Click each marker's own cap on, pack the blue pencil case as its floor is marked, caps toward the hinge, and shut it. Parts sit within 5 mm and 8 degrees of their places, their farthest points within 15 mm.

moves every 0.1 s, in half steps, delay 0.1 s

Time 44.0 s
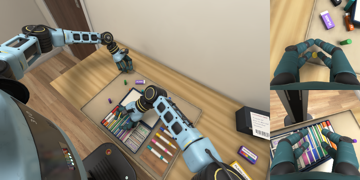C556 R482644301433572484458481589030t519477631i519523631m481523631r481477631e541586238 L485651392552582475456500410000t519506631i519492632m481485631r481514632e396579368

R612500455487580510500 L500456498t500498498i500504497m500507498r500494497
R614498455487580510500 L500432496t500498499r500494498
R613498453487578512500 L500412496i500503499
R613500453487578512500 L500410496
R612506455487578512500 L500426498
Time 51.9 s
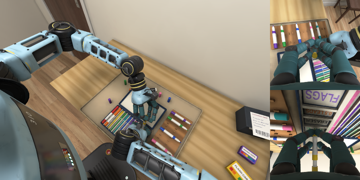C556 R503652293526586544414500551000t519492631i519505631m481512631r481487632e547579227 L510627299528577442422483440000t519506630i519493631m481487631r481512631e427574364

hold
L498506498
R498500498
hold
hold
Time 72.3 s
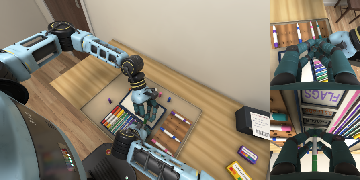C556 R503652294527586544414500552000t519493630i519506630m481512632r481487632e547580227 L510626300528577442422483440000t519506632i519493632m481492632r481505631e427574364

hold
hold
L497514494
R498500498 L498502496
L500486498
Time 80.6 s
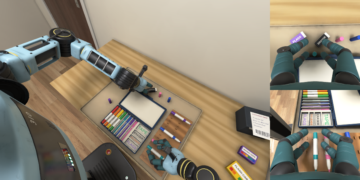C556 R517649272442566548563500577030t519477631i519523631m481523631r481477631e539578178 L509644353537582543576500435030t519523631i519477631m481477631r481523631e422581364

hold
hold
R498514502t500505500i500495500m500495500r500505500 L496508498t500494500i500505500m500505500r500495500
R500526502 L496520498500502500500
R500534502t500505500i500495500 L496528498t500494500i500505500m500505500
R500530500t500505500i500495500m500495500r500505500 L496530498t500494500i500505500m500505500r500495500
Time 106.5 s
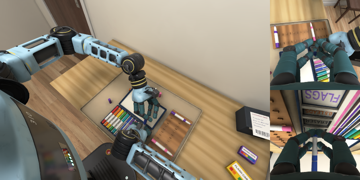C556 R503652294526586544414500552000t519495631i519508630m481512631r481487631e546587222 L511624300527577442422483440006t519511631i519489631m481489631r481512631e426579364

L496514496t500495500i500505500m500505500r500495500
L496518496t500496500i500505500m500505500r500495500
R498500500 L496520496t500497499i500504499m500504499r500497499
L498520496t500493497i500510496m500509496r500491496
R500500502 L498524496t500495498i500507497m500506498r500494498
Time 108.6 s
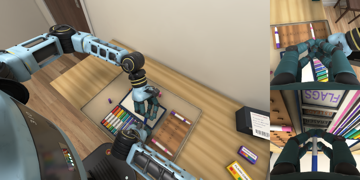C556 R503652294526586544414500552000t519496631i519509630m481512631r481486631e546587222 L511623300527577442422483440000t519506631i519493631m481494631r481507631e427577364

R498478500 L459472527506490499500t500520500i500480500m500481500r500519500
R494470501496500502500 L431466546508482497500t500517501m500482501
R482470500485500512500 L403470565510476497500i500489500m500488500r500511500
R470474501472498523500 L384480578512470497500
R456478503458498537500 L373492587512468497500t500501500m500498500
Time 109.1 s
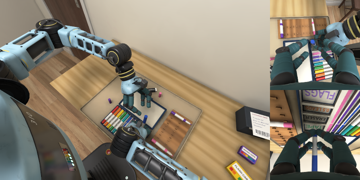C556 R502648293523588540414499552000t519496631i519509630m481512631r481486631e546585223 L500618308534579449428487432036t519527631i519474631m481475631r481525631e415573368

R444480504447496548500 L369502589512466497500
R436478505440496557500 L369522589512466497500
R432480508437496562500 L371546587514468496500t500499500i500501500
R433486510435496564500 L378580580514470498500
R435496511435496564500 L393610571512474499500
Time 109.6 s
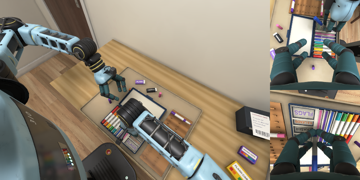C556 R490645294491599504415490552000t519496631i519509630m481512631r481486631e545583232 L475621327547581465446496416037t519527631i519473631m481474631r481526631e379569365

R439508513439496561500 L419622551508480499500
R445520514444498557500 L447618532
R457530511457498545500 L472590515504494502500
R470536505469498532500e460534539 L486558504
R484538502482498518500e472522523 L494528499
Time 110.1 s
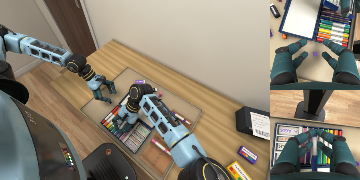C556 R479647296456583467420480556000t519496631i519509630m481512631r481486631e536591244 L462643336551582474455499411036t519526631i519474631m481474631r481526631e364569357

R492534497
R496526496
R500516498
L500500498
hold
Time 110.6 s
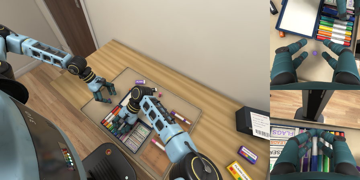C556 R477653296451578461421479557000t519496631i519509630m481512631r481486631e532594248 L462645336551582474455500411036t519526631i519474631m481474631r481526631e364569357

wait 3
L502498498
hold
hold
R500498498t500500499i500499499m500496498r500505498 L504510496t500495500i500505500m500505500r500495500
R500496498t500492500i500506500m500502499r500499499 L506520495
Rt500483501i500513501m500508500r500493500 L506528495t500495500i500505500m500505500
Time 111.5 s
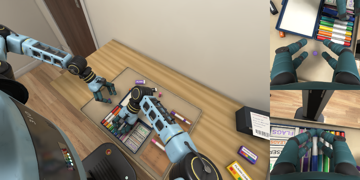C556 R477653296451578462421479557000t519495630i519509630m481512631r481487631e532595248 L462645336551582475455500410034t519525631i519475631m481474631r481525631e364569358

Rt500482501i500515501m500510500r500491500 L504530496t500495500i500505500m500505500r500495500
R500492496r500491500 L500526498t500495500i500505500m500505500r500495500
R500484496500502500500t500495500i500506500r500495500 L500518498t500494500i500505500m500505500r500495500
R504468498500504500500i500502500 L500510498t500494500i500505500m500505500r500495500
R514456500500510502500i500499500 Lt500494500i500505500m500505500r500495500
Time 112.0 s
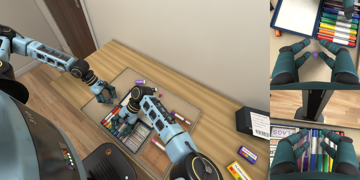C556 R477652296451578462421479557031t519476631i519523631m481522631r481478631e533594247 L463651336551582474455500411018t519517631i519482631m481482631r481518631e367572359

R539458506496524504500i500499500 Lt500494500i500505500m500505500r500495500
R564468511493540507500 Lt500494500i500505500m500505500r500495500
R591480518491556507500 Lt500494500i500505500m500501500r500501500
R609490522489568509500 Lt500495500i500505500r500501500
R619496523487576510500e529492440 Li500505500
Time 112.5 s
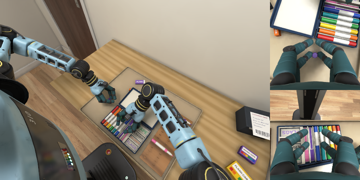C556 R485645298443576469433479571030t519476631i519523631m481523631r481477631e537592242 L463651336551582474455500411002t519508631i519489631m481486632r481514632e367572359

R626498524487578510500 L500498498i500505500
R626498524487578510500 L500492498t500498499i500502499m500504499r500496499
R628498526487578510500 L500482498t500496498i500504498m500507498r500493498
R628498526487580510500 L500458498m500506498
R628498524487580510500 L500432498t500496498i500505498m500506498
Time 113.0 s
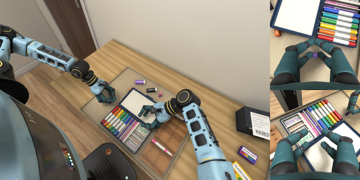C556 R510644304429570497480484597030t519476631i519523631m481523631r481477631e542591231 L463651336551582474455500410000t519505631i519492631m481488631r481514631e367571359

R628500524487580510500 L502414500
R628500524489578509500e508494479 L504410504i500505498
R626506526489578509500e507494489 L509426507
R620514525489574509500 L511448507
R601522521491562507500 L509472507
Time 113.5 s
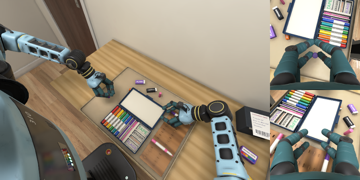C556 R535644311431566530534493594030t519476631i519523631m481523631r481477631e544590225 L463636336551582475456500410000t519504631i519492631m481488631r481514631e363567357

R576526515493548505500 L507486505
R547524509494530503500 Li500504498
R525516503498518500500
R508510501
Lt500497499
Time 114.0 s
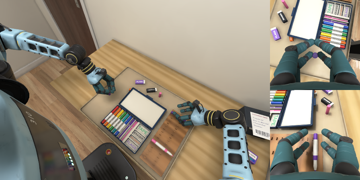C556 R551649314441565547562500578030t519476631i519523631m481523631r481477631e543591226 L465632338551582474455500411000t519504631i519492631m481488631r481514631e363567357

L500500498
hold
hold
R498510496500498500500t500505500i500495500m500495500r500505500 Li500504498
R500522496 L498496498
R500530496t500506500i500495500r500505500 L498492498t500498498
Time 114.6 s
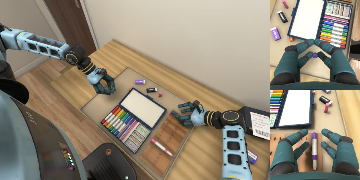C556 R551650314442565548563500578029t519477631i519522631m481522631r481478631e543592226 L465632338551582474455500411000t519504631i519492631m481488631r481514631e363567357

R500530498t500506500i500495500m500495500r500505500 L500488498
Rt500506500i500495500m500495500r500505500 L500482498t500498499
R498510498t500506500i500495500m500495500r500505500 L500478498
Rt500506500i500495500m500495500r500505500 L500476496
Rt500506500i500495500m500495500r500499500 L503474494
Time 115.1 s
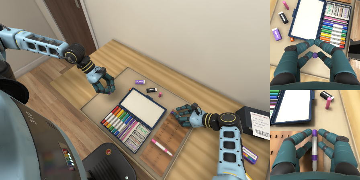C556 R551654314441565547563500578012t519487631i519515631m481515631r481485631e541594229 L465630338551582475455500410000t519505631i519492631m481488631r481514631e363566356

Rt500506500i500495500m500498500r500499500 L511474489498502500500
Rt500506500i500495500m500501500 L520474484498506500500i500503499
Ri500495500m500501500 L528474479496508500500
Rt500501499i500498499m500498499r500502499 L533474474496510500500
Rt500504498i500494497m500492498r500507498 L537474470496510500500i500503498e546506529
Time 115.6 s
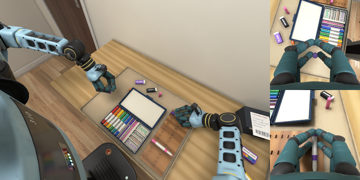C556 R551654314441565547563500578000t519495632i519509632m481513631r481485631e541594229 L467625336550582473453499412000t519505631i519492631m481488631r481514631e365567358

Rt500503498i500495497m500494498r500506498 L539474467496512500500
R498498498m500494498 L539474467496512500500
R498492496 L537476470496512500500
R498476496 L537476470496510500500
R496458496500498498500 L537480468496510500500
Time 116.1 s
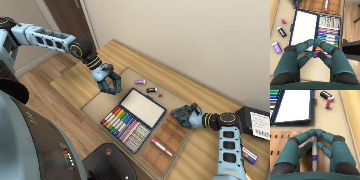C556 R551654314441566547563500578000t519495631i519508631m481512631r481486631e541594228 L475620330547581466447496415000t519505631i519491630m481488631r481514631e374568363

R485438494501492490500 L537484468496510500500
R473428491504482481500 L537490468496512500500t500498499
R450428484506468467500e525456453 L537494470496512500500
R431440478509456453500 L537498470496512500500
R418458471510446443500 L537498470496510500500
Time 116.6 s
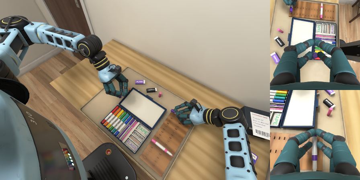C556 R547644313444570544556493583000t519495631i519508631m481512631r481486631e545589222 L483618324544581461440493420000t519504631i519491630m481488631r481514631e385570367

R414478468511440438500i500496498 L537498468496510500500
R414494466511438436500t500502499 L537498470496510500500
R414506466513438434500 L537500470496512500500e559502505
R416512465513438434500 L537500470496512500500
R418512465513438434500 L537498470496512500500
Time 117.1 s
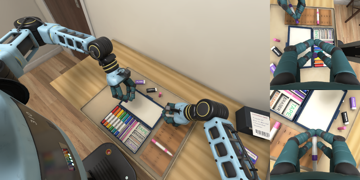C556 R532640307463588531513472595000t519495631i519508630m481512631r481486631e548582214 L490617318540580455435490425000t519504631i519491630m481488631r481514631e397571369

R421512465511438434500 L537498468496510500500
R424514466511438434500 L537498468496510500500
R428514468511438434500i500497499 L537500468496510500500
R430514468513440434500e501498522 L537500470496510500500
R434516469513440434500e498502532 L537500470496510500500
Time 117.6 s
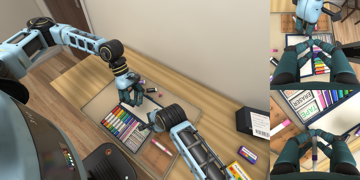C556 R517643300494595529459471586000t519495631i519508630m481512631r481486631e548580213 L498617312535579450429488431000t519504631i519491630m481488631r481514631e408572369

R436520469513440434500 L537502470496510500500
R442524472511444440500 L537504470496510500500
R449524478510450447500 L535506472496510500500
R464524484508464461500 L530506477496510500500
R477520491505478475500 L522506481
